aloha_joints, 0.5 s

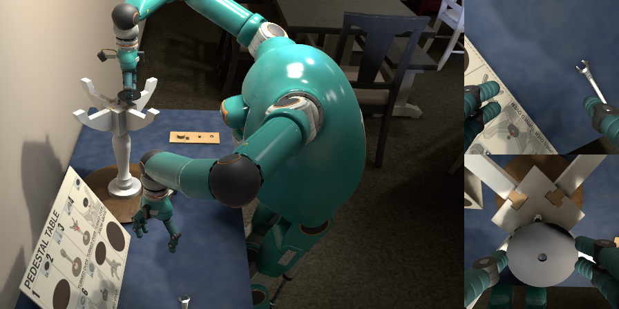R joints 123 54 -91 97 -67 84 -30, 468 -96 380, 1 -1 -100, 10 -100 1, 63, tips 0 -41 145, 12 39 147, -12 39 147. L joints 86 87 -91 127 83 -66 23, 362 302 173, 1 0 -100, -80 60 0, 82, tips 0 50 145, 12 -49 147, -12 -49 147. Torso joints 461. Base. Camera 278 1201 1059, -8 -82 -56, -100 5 7
[1.509, 1.524, -1.586, 2.218, 1.455, -1.145, 0.408, 0.65, 0.000, 0.050, 0.145, 0.012, -0.049, 0.147, -0.012, -0.049, 0.147, 2.145, 0.945, -1.583, 1.692, -1.164, 1.470, -0.524, 0.50, 0.000, -0.041, 0.145, 0.012, 0.039, 0.147, -0.012, 0.039, 0.147, 0.461, 0.000, 0.000, 0.000]

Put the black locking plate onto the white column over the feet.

[1.506, 1.521, -1.588, 2.216, 1.453, -1.143, 0.407, 0.65, 0.000, 0.050, 0.145, 0.012, -0.049, 0.147, -0.012, -0.049, 0.147, 2.130, 0.866, -1.616, 1.548, -1.178, 1.463, -0.602, 0.38, 0.000, -0.036, 0.145, 0.012, 0.035, 0.146, -0.012, 0.036, 0.146, 0.462, 0.000, 0.000, 0.000]
